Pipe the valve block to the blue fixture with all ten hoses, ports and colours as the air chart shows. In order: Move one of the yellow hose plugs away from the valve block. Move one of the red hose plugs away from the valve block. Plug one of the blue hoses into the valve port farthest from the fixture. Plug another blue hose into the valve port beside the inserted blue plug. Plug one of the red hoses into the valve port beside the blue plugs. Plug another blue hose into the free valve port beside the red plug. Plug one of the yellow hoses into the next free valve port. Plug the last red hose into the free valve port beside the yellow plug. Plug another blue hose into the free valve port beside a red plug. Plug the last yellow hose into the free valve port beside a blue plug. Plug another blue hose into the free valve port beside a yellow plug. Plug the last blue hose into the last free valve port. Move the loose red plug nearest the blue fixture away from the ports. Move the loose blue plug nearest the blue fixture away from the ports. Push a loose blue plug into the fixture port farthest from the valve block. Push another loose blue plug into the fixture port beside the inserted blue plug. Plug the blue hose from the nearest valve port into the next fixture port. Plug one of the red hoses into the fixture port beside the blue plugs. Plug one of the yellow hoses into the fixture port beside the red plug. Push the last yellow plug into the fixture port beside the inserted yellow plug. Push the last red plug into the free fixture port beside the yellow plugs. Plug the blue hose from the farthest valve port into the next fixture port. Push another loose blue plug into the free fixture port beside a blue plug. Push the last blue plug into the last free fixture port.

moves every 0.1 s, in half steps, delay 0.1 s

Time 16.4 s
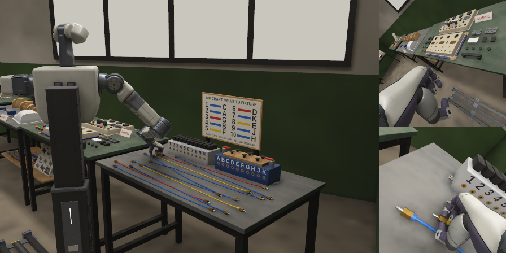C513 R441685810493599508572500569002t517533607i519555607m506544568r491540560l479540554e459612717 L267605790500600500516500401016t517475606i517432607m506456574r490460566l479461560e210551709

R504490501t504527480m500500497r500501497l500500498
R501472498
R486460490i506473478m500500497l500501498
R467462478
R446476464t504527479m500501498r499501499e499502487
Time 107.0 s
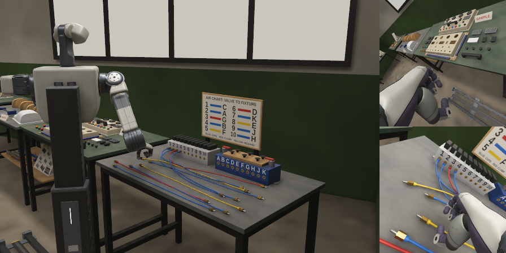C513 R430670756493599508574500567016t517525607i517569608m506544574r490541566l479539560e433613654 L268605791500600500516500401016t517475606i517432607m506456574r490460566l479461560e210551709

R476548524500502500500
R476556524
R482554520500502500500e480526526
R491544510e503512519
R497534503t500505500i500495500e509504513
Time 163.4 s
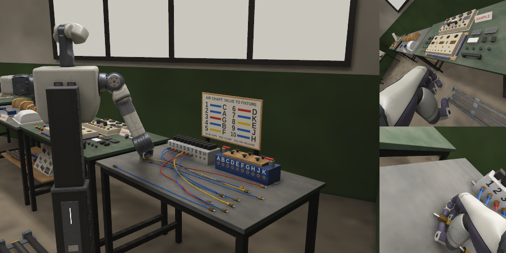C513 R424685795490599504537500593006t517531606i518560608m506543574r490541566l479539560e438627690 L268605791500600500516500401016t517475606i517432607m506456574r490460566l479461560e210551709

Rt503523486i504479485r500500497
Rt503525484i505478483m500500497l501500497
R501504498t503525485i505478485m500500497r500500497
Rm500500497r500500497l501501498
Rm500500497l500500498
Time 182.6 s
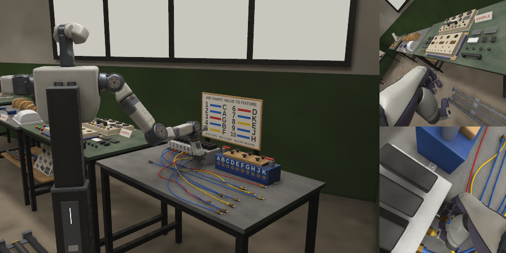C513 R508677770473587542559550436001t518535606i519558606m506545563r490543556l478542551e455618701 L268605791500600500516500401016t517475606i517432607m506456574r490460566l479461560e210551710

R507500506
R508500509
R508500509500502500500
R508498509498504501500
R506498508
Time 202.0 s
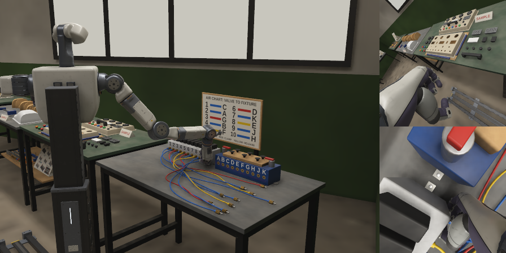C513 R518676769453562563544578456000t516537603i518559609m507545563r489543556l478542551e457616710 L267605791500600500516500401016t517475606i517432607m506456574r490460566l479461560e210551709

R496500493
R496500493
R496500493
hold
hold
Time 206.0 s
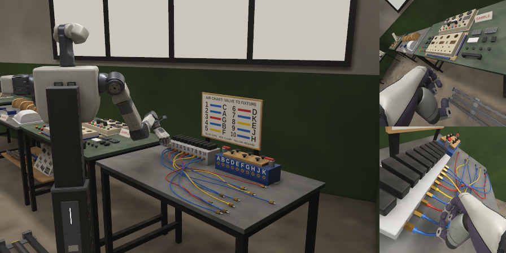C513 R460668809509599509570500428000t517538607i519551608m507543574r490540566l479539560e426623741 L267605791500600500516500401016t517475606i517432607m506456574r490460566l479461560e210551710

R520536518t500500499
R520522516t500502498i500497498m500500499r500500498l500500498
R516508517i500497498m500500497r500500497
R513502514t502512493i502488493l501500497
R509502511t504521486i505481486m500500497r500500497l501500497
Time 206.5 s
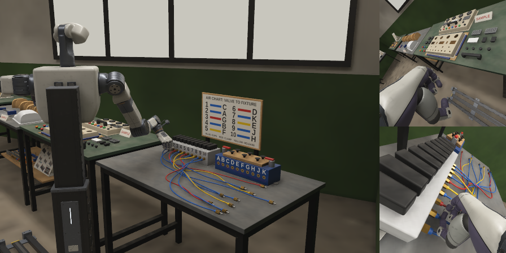C513 R464675814509599508569500428000t517539606i519551607m507543573r490540565l478539558e426619747 L268605791500600500516500401016t517475606i517432607m506456574r490460566l479461560e210551710

R510502509t505526480i506477480m500500497r500500497
R512502510m500500497l500500498
R511502512i506477479m500500497r500500497l500500498
R511504512t505525479i506476479m500500497l500501498
Rt505525479m500500497r500500497l501501498
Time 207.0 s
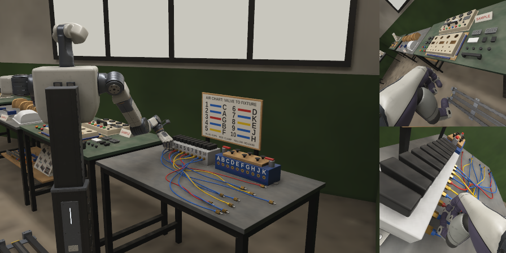C513 R465675815509599508570500428000t517541606i519551607m507543568r491540561l479539555e426618749 L267605790500600500516500401016t517475606i517432607m506456574r490460566l479461560e210551709

R514504510m500500497l500501498
Rr499501498l500501498
Rm500501498
Rl500501499
Rm500501499r500501499l500501499
Rm500501499
R512504510r500501499
R505502504r500502499
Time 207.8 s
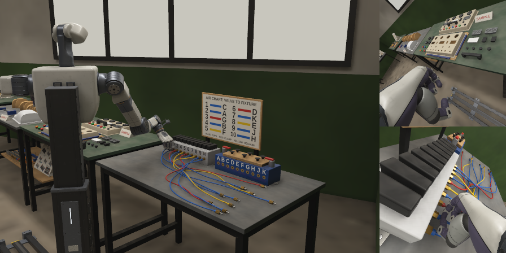C513 R465675815509599509569500428000t517541606i519551607m507545563r490541557l478542551e426618749 L267605790500600500516500401016t517475606i517432607m506456574r490460566l479461560e210551709

R497496495
R487486488t505526479i506476478
R479474479
R476462476
R476462476
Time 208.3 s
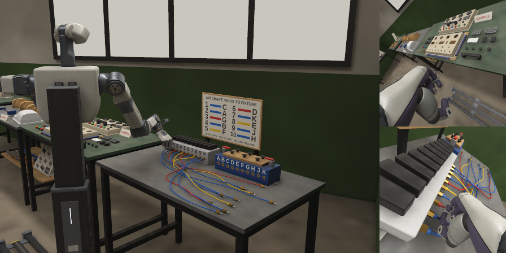C513 R463672813509599509570500428000t517542606i519551608m507545563r490543556l478542551e426621745 L268605791500600500516500401016t517475606i517432607m506456574r490460566l479461560e210551710

R485478485t503516488i503485488
R497494497t503513490i503488490m500501498r499501498l500501499
Rt502511492i502490493m500501497l500501498
Rt502511491i503490492r500501498
R498498499500498500500t502510492i503491493
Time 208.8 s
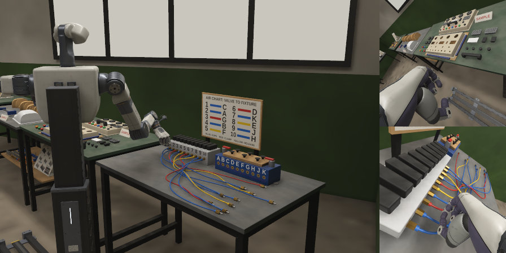C513 R459667809509599509570500428000t517541606i519551607m507546561r490544554l478543550e425623742 L268605791500600500516500401016t517475606i517432607m506456574r490460566l479461560e210551709

R490490499501490498500t501504495i501498496m500499502r500499501l500499501
R482482499499478498500t500491499i499512500m500497507r500498504l501497505
R471474500498468499500t499483502i498521502m500496511r500497508l501497507
R465466500498462499500t499483501i498520503m499499511l501497508
R459460499496454499500t500488501i499511501m499501508
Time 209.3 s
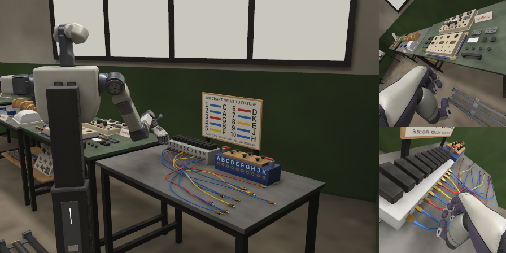C513 R456663810508599509579499439002t517534605i519560607m507543566r490542558l478540553e426624738 L268605791500600500516500401016t517475606i517432607m506456574r490460566l479461560e210551709

R452456499496448499500r500500502l500500504
R450454500496444499500t501499501i500499500r500500502
R452454501496444499500t500501501m500500501r500500502
R452454501496444499500r500500502
R451454503496446499500i500499500r500500502
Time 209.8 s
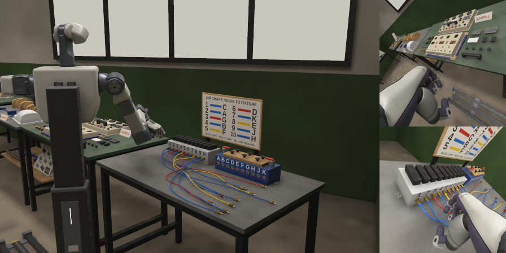C513 R443651809505599510598496483019t517523606i518571608m506544574r490541564l478539559e431626730 L268605791500600500516500401016t517475606i517432607m506456574r490460566l479461560e210551709

R449454502496444499500t500501500
R450452500496444499500
R450452500496444499500r500500501e532486497
R450454500498444499500t500501500i499499500e533484501
R450454500498446499500e530484504
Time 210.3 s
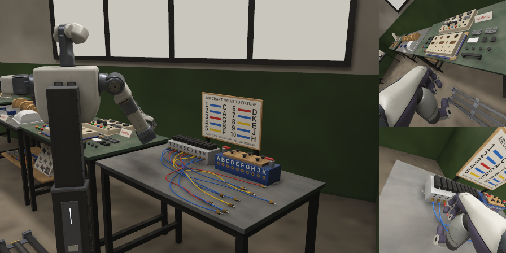C513 R429639810503600508594495534017t517524606i518570608m506544574r490541565l478540560e438624728 L268605791500600500516500401016t517475606i517432607m506456574r490460566l479461560e210551709

R449452502496444499500i500499500
R451452503496444501500
R451452503496444501500
R450452500496446499500
R450452500496446499500
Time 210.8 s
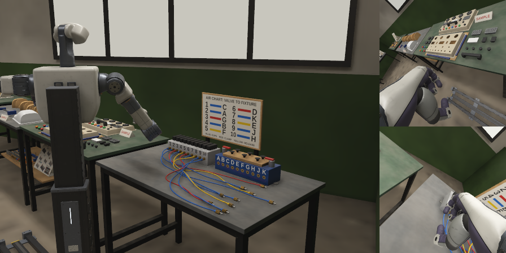C513 R416626810500600505564496576016t517525606i517569608m506544574r490541566l478540560e445619731 L268605791500600500516500401016t517475606i517432607m506456574r490460566l479461560e210552709

R449452502498444499500
R449454502498444499500
R452456501496446501500e512474532
R454456501496448501500
R460460501498456499500
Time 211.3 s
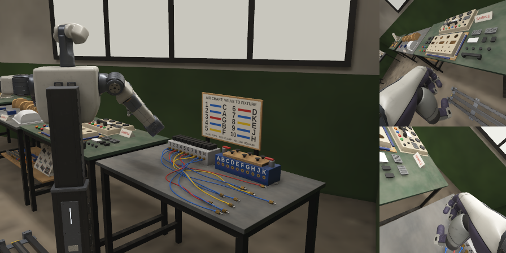C513 R402614810500600502519498598016t517525606i517569608m506544574r490541566l478540560e448613738 L268605791500600500516500401016t517475606i517432607m506456574r490460566l479461560e210552710

R466468501498464499500
R473474501498470499500
R479482500498476501500
R489490501
R498496501
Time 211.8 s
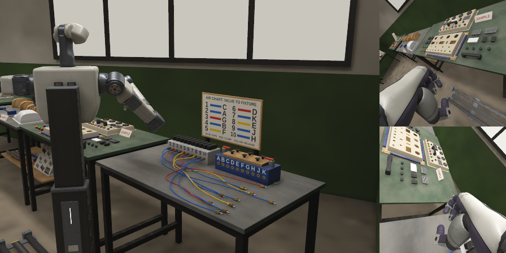C513 R394605810501600500486500599016t517525606i517569608m506544574r490541566l478540560e448609745 L268605791500600500516500401016t517475606i517432607m506456574r490460566l479461560e210552710

R500500500500500500500
hold
hold
B497498496
B492495489
B486491481
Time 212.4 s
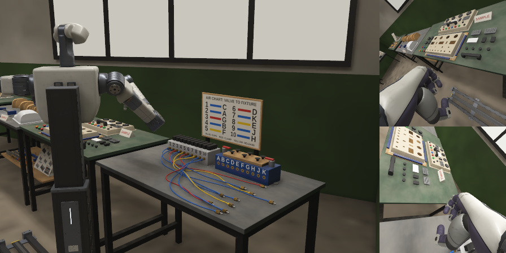C513 R395605809501600500485500599016t517525606i517569608m506544574r490541566l478540560e448609745 L269605791500600500515500401016t517475606i517432607m506456574r490460566l479461560e210552710

B481486473
B476481466
B470477458
B466473452
B463467447
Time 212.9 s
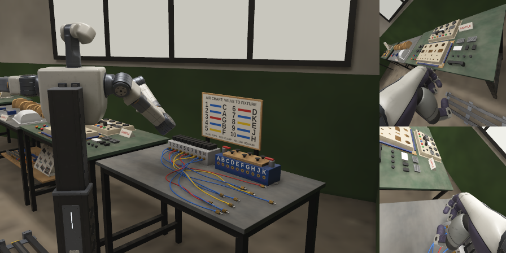C513 R422605792500600500498500600016t517525606i517569608m506544574r490541566l478540560e464609724 L294605789500600500503500400016t517475606i517432607m506456574r490460566l479461560e224552715

B460462442
B458456436
B457451433
B457447431
B459443428
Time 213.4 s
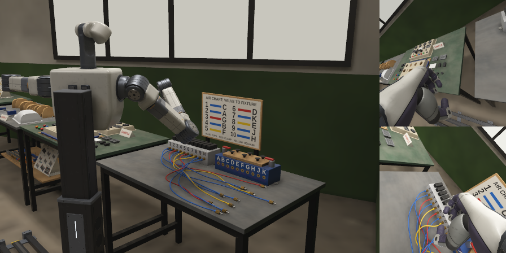C513 R471605752500600500520500598016t517525606i517569608m506544574r490541566l478540560e495609678 L346605778500600500480500402016t517475606i517432607m506456574r490460566l479461560e259552722

B461440426
B464437426
B468435427
B473436429
B476436430
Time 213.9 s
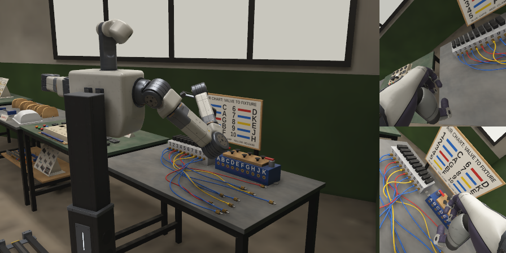C513 R524605696500600500546500589016t517525606i517569608m506544574r490541566l478540560e527609618 L411605755500600500454500411016t517475606i517432607m506456574r490460566l479461560e311552724

B481438433
B486442437
B489448443
B492452447
B496457453
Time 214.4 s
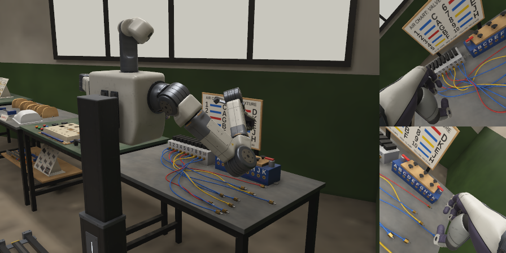C513 R563605643500600500566500576016t517525606i517569608m506544574r490541566l478540560e547609565 L467605727500600500435500424016t517475606i517432607m506456574r490460566l479461560e363552720

B498464460
B499471467
B500478475
B500484482
B500491490
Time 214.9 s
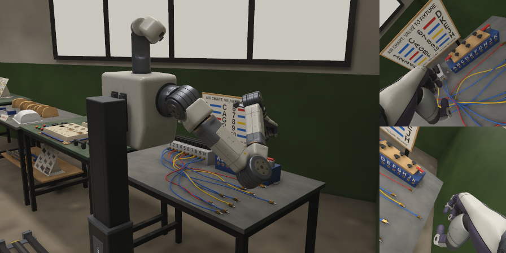C513 R580605615500600500575500567016t517525606i517569608m506544574r490541566l478540560e554609536 L496605710500600500425500433016t517475606i517432607m506456574r490460566l479461560e394552715

hold
hold
hold
hold
hold
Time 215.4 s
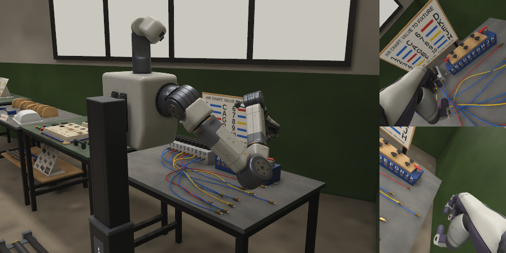C513 R581605613500600500575500566016t517525606i517569608m506544574r490541566l478540560e555609533 L497605709500600500425500434016t517475606i517432607m506456574r490460566l479461560e398552714

hold
hold
hold
hold
B500500498
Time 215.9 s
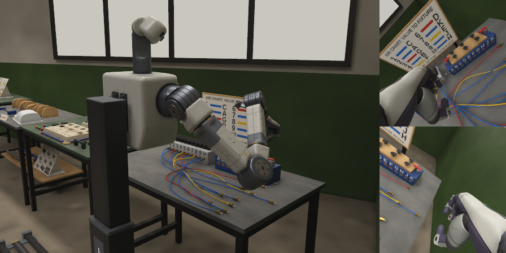C513 R581605613500600500575500566016t517525606i517569608m506544574r490541566l478540560e555609533 L497605709500600500425500434016t517475606i517432607m506456574r490460566l479461560e398552714

B500500492
B500500482
B500500470
B500501460
B500501451
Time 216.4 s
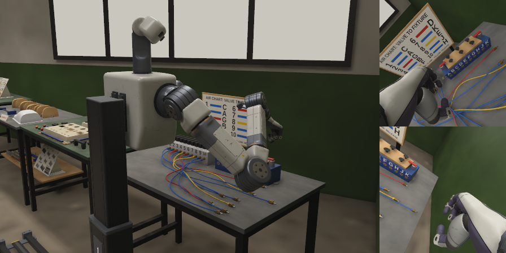C513 R583605604500600500580500561016t517525606i517569608m506544574r490541566l478540560e553609527 L506605705500600500421500439016t517475606i517432607m506456574r490460566l479461560e404552716

B500501444
B500500436
B499501430
B499501426
B500501422
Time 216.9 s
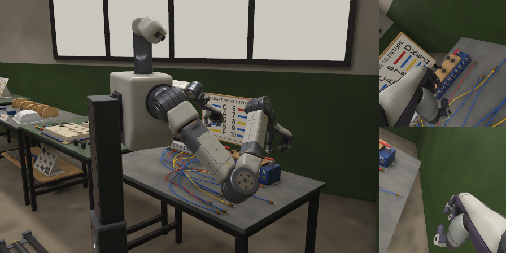C513 R584605571500600500591500541016t517525606i517569608m506544574r490541566l478540560e539609505 L533605688500600500409500459016t517475606i517432607m506456574r490460566l479461560e435552722

B500501420
B500501419
B500501421
B499500422
B499500426
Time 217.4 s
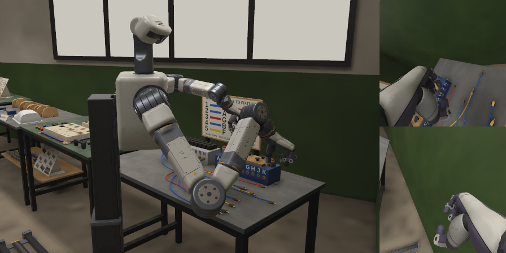C513 R576605531500600500599500512016t517525606i517569608m506544574r490541566l478540560e513609481 L561605658500600500401500488016t517475606i517432607m506456574r490460566l479461560e478552719

B500501431
B500501437
B499500443
B499500452
B500501462
